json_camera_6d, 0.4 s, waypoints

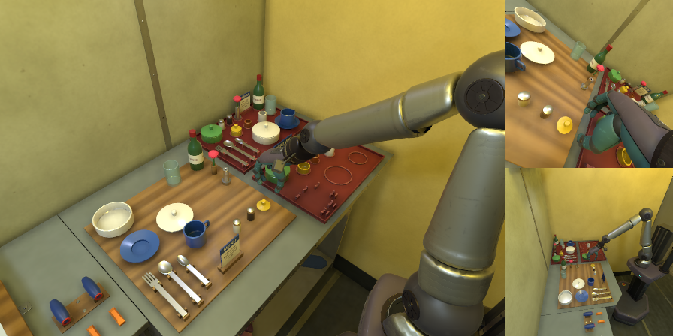R 48 44 888, -1 75 66, -74 -45 50, 41, tips 15 19 125, 24 74 126, 6 75 125, -10 40 66, -22 39 60. Base. Camera 707, 1 -74 -67
{"arm": {"position": [0.048, 0.044, 0.888], "rotation": [-0.676, 0.478, -0.562, -0.737, -0.452, 0.503], "gripper": 0.041, "thumb": [0.015, 0.019, 0.125], "index": [0.024, 0.074, 0.126], "middle": [0.006, 0.075, 0.125], "ring": [-0.010, 0.040, 0.066], "little": [-0.022, 0.039, 0.060]}, "base": [0.000, 0.000, 0.000]}

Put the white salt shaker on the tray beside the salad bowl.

{"arm": {"position": [-0.024, 0.105, 0.828], "rotation": [-0.667, 0.489, -0.562, -0.745, -0.449, 0.493], "gripper": 0.041, "thumb": [0.016, 0.019, 0.125], "index": [0.024, 0.074, 0.126], "middle": [0.006, 0.075, 0.125], "ring": [-0.010, 0.040, 0.066], "little": [-0.021, 0.039, 0.059]}, "base": [0.000, 0.000, 0.000]}
